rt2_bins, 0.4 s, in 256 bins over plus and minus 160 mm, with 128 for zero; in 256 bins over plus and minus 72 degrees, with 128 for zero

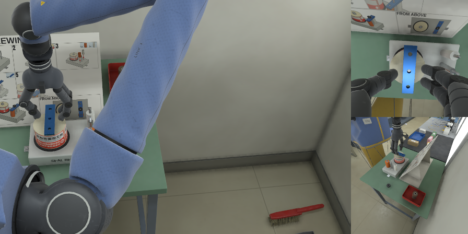R 526 -12 162, 0 -1 -100, 28 -96 1, 48, tips 0 -36 177, 15 34 179, -15 35 179. Camera -440 -446 1203, 70 4 -71, 12 -99 7

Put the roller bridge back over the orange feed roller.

0 128 129 112 128 128 128 174 128 128 128 128 128 128 128 128 128
